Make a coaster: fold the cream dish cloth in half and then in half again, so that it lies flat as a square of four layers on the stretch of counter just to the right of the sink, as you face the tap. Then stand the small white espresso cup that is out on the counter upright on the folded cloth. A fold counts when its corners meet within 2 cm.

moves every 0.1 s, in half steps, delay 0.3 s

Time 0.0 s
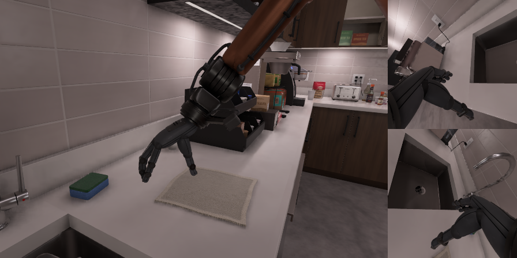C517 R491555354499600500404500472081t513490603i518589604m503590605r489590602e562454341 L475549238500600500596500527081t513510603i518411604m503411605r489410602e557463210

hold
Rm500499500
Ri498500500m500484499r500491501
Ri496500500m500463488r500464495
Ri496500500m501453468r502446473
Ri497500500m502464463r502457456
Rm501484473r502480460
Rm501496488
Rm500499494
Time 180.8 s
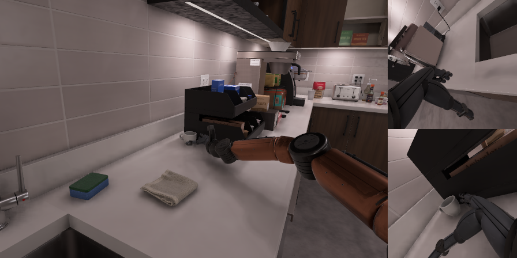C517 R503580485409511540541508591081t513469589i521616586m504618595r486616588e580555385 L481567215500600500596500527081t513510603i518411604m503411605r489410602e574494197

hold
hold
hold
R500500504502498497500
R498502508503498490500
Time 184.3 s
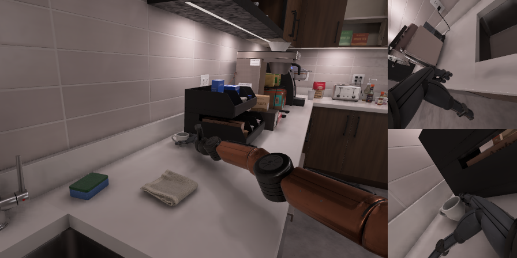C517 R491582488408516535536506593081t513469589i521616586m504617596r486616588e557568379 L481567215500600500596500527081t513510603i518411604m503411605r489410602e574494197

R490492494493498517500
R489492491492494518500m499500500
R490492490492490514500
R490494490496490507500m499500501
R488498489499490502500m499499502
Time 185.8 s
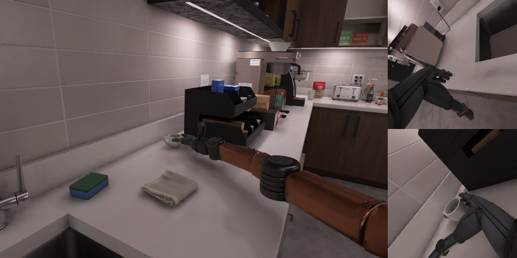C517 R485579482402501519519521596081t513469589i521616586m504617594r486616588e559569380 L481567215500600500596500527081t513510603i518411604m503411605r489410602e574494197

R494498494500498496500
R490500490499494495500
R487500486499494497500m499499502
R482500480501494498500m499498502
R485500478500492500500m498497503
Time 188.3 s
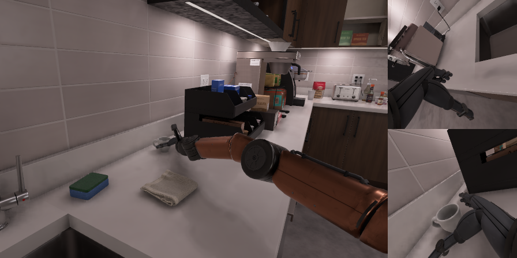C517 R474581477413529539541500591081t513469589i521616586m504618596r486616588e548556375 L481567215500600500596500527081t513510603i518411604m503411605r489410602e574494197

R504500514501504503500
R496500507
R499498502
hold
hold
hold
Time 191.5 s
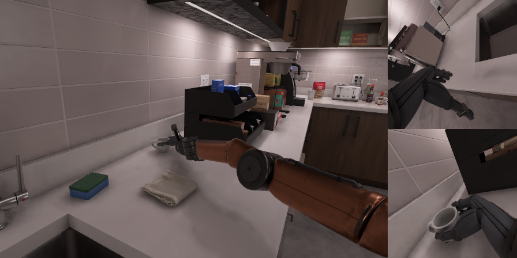C517 R474582479413528541543500590064t513502604i518585605m503572605r489569602e546562374 L481567215500600500596500527081t513510603i518411604m503411605r489410602e574493197

Rt500525495i500489501m501484497r500499500
hold
hold
R501488494i499492500
R505476484e513426505
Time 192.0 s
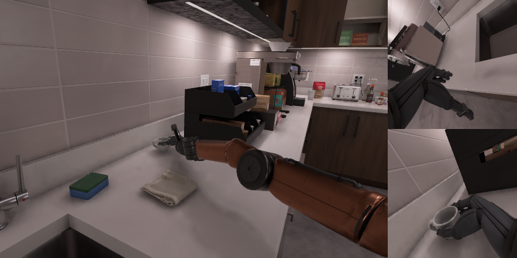C517 R474582479413528541543500590054t514509605i518577608m503574605r489574602e546562374 L481567215500600500596500527081t513510603i518411604m503411605r489410602e574493197

R506466478501500503500e518418501
R510458467e522410499
R510448455
R514450436
R515462423499500502500
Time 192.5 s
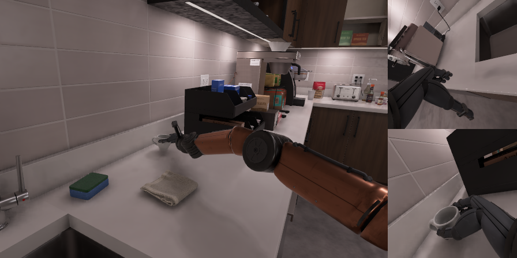C517 R475577475413527541543500590054t513509605i517576607m503574605r489573602e548550374 L481567215500600500596500527081t513510603i518411604m503411605r489410602e574494197

R517480411
R520494401499500502500
R521498396
R520500398499500502500
R520500398
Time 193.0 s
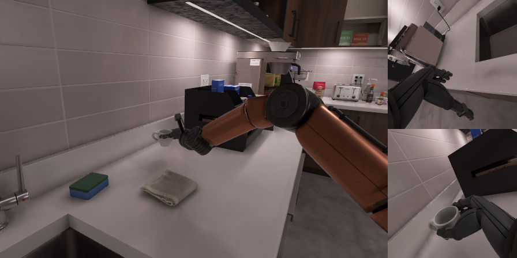C517 R479567455413526541543501590054t513509605i517576607m503574605r489573602e557523369 L481567215500600500596500527081t513510603i518411604m503411605r489410602e574494197

R520500398499500502500
R520500398
R520502398499500502500
R519504403499500502500
R517506411
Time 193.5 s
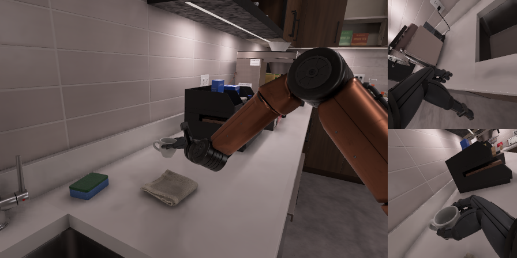C517 R484566430412524541543502590054t513509605i517576607m503574605r489573602e562507358 L481567215500600500596500527081t513510603i518411604m503411605r489410602e574494197

R514516427e502492492
R511526446
R508530466
R504528472
R502516485
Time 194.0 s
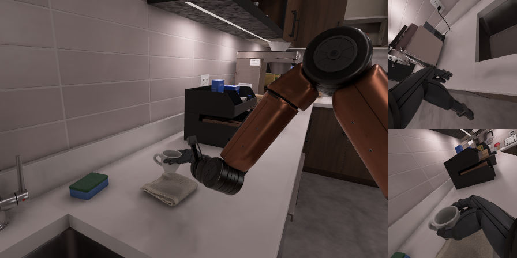C517 R489568403412523541543502590054t513509605i517576607m503574605r489573602e564499351 L481567215500600500596500527081t513510603i518411604m503411605r489410602e574494197

R500506496
hold
hold
hold
R500502500t499525495i501492501
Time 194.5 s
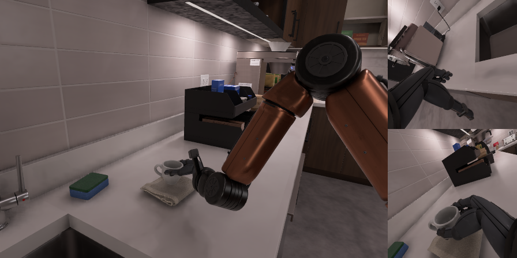C517 R490573399412523541543503590054t513509605i517576607m503574605r489573602e562502353 L481567215500600500596500527081t513510603i518411604m503411605r489410602e574494197

R500508500
R501510498
R501510498
R500510500
R502510501
R502510501
R500510500
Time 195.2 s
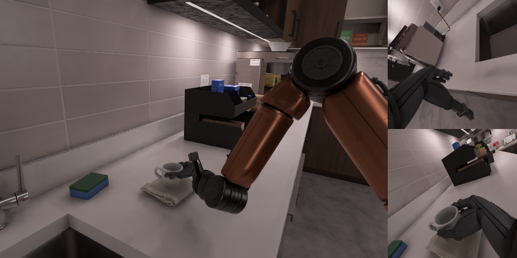C517 R490576399412524541543503590054t512509605i518576607m503574605r489573602e561503354 L481567215500600500596500527081t513510603i518411604m503411605r489410602e574494197

R500510500t502525496r500499500
R500512500
R500512500
R501514498
R501512498t501529494i499488500m500484498r500497500
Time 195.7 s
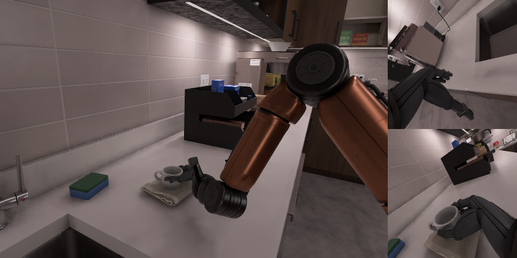C517 R490578399412523541543502590054t512509605i518576607m504574605r489573602e559506356 L481567215500600500596500527081t513510603i518411604m503411605r489410602e574494197

R500496500
hold
R498500499i499488500r501496500
hold
hold
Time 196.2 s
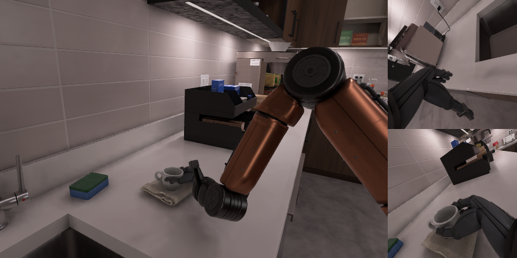C517 R490579399412523542543502590053t516509605i518576607m504574605r489571602e559506356 L481567215500600500596500527081t513510603i518411604m503411605r489410602e574494197

hold
Rt499516498i500494500m500491499r500498500
Rt500502500i500499500m500499500r500499500
Rt500498500i500502500m500502500r500502500
Rt500496500i500504500m500504500r500504500
Rt499488499i500506499m500509500r500513500
R500500500t498487499i500508498r500511500
Rt497491500m500504500
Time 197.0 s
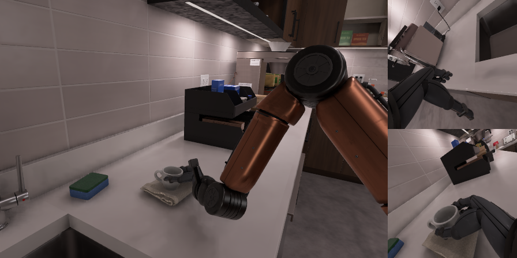C517 R490579399412523541543502590057t516507605i518578607m504576605r489572602e559506356 L481567215500600500596500527081t513510603i518411604m503411605r489410602e574494197

Rt498497500i499502500
Rt498501500i499497500
Rm499499500
hold
hold
